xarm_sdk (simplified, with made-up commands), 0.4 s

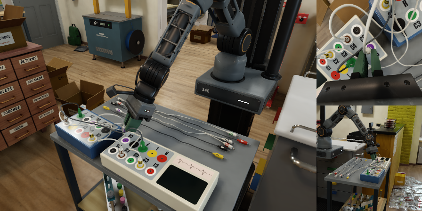R 611 -113 948, 41 -22 -89, -46 -89 1, 11. Base. Camera 1004 283 1372, -69 -50 -53, -59 81 1
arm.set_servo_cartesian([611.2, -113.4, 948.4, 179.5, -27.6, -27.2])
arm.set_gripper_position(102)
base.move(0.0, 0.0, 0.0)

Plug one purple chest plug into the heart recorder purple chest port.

arm.set_servo_cartesian([612.1, -113.5, 941.1, 179.6, -27.6, -27.4])
arm.set_gripper_position(67)
base.move(-0.1, 0.0, 0.0)
